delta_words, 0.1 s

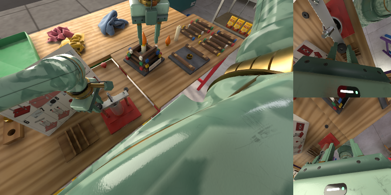R 6 260 387, -1 100 0, 99 1 17, 49. L -201 412 176, 1 100 0, -9 0 -100, 29. Base. Head -39 62. Camera 612, 0 88 47, 100 0 0

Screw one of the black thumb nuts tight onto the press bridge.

R left 2 near 1 tipaway 0 L left 7 near 1 cw 27 close 29 B500500500
